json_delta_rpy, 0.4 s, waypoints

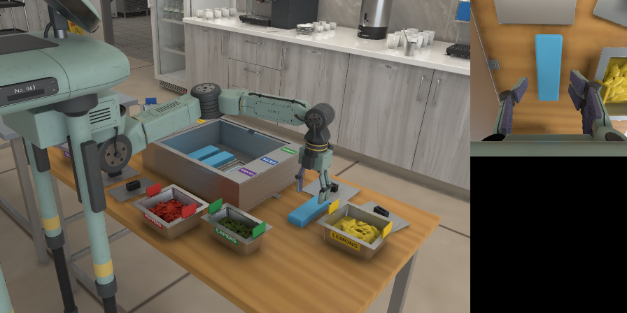R 688 -370 82, 0 0 -100, 1 -100 0, 75. Base. Camera -293 -947 750, 66 60 -44, 68 -73 2

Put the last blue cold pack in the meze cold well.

{"arm": {"position": {"x": 0.1, "y": 0.2, "z": -33.4}, "rotation": {"roll": -0.1, "pitch": 0.0, "yaw": 0.5}}}
